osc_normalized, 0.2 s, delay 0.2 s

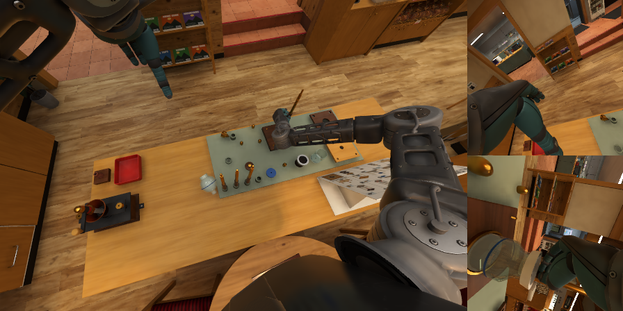R 497 -529 128, 7 -91 -41, 100 8 -1, 2, tips 17 39 122, 23 54 124, 6 59 125, -10 43 56. L 531 -38 564, 0 0 -100, -100 0 0, 96, tips 15 12 123, 21 -106 124, 4 -106 125, -13 -107 122. Head -31 67. Camera 210 -29 793, 33 -20 -92, -52 -86 0

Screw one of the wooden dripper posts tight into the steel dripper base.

[0.000, 0.000, 0.000, 0.000, 0.000, 0.000, 0.55, -0.003, -0.055, 0.003, 0.001, 0.059, 0.002, -0.006, 0.051, 0.001, 0.000, -0.007, 0.019, 0.000, 0.000, 0.000, 0.000, 0.000, 0.000, -1.00, 0.000, 0.000, 0.000, 0.000, 0.000, 0.000, 0.000, 0.000, 0.000, 0.000, 0.000, 0.000, 0.000, 0.000]
